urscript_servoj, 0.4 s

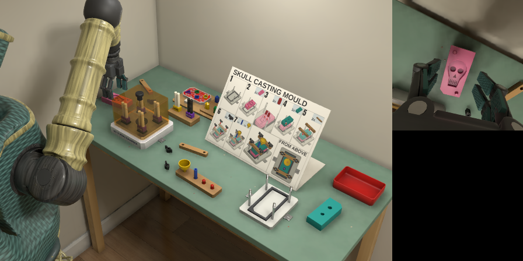R joints 132 -9 28 87 -20 -48 134, 774 107 59, 0 0 -100, 100 -8 0, 78. Torso joints 536. Base. Camera -669 -1052 1230, 70 38 -60, 47 -88 0
servoj([2.3092, -0.1540, 0.4896, 1.5187, -0.3484, -0.8386, 2.3325])
rq_move(78)
set_torso([0.536])
set_base([0.000, 0.000, 0.0000])

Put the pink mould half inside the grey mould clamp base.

servoj([2.3073, -0.1529, 0.4852, 1.5280, -0.3497, -0.8262, 2.3308])
set_base([0.000, 0.000, 0.0003])
